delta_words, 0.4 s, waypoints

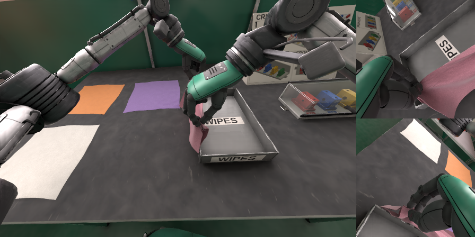R 42 219 204, -4 100 0, -100 -4 -1, 0, tips 15 42 123, 23 54 125, 6 53 124, -10 43 56, -22 42 51. L 39 220 399, -4 100 -1, -100 -4 0, 0, tips 21 -54 119, 16 -62 126, 5 -41 118, -10 -43 56, -22 -42 51. Base. Head 12 28. Camera 338, -5 72 70, 100 7 0

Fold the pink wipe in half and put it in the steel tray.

R right 37 down 19 away 1 tipright 2t502517493i498493497m499493496r499500500l501499500 L right 37 down 20 cw 1 tipright 2t499479487i503524490m499503498r500500500l500500500 B500500500
